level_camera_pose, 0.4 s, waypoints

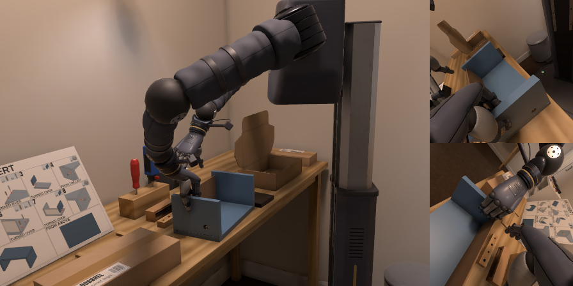R -99 419 1339, -11 99 12, -51 5 -86, 96, tips 15 -25 115, 21 119 116, 4 119 117, -13 120 114, -29 116 93. L -89 473 1183, 2 100 -4, -57 -3 -82, 9, tips 17 -33 124, 18 -57 123, 4 -56 124, -12 -54 121, -27 -57 109. Base. Camera 569, -1 23 97, 100 4 0
R475605585489599512449505414096t500500500i500500500m500500500r500500500l500500500 L478618546502600496443497418009t500500500i500500500m500500500r500500500l500500500 B500500500

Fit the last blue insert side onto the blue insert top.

R475605585490599512449505414096t499499500i500500499 L477618546502600496443497418000t503460479i502517493m500508497r501503499
